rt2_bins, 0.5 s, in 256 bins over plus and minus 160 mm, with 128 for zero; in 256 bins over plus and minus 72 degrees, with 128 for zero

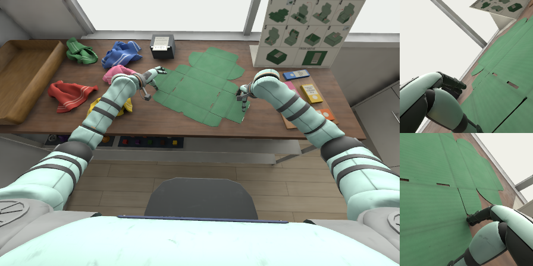R 551 -178 778, -11 -1 -99, 98 13 -11, 81, tips 13 -10 103, 18 89 104, 7 90 105. L 657 216 791, 40 -21 -89, -78 43 -45, 79, tips 8 3 105, 18 -89 104, 3 -90 105. Base. Head 2 55. Camera 152 2 1294, 41 2 -91, 3 -100 0

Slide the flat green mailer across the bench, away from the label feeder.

0 133 121 129 128 127 126 0 128 128 128 128 128 128 126 127 128 63 122 129 128 128 151 0 130 133 126 128 128 128 128 128 128 128 128 128 128 128
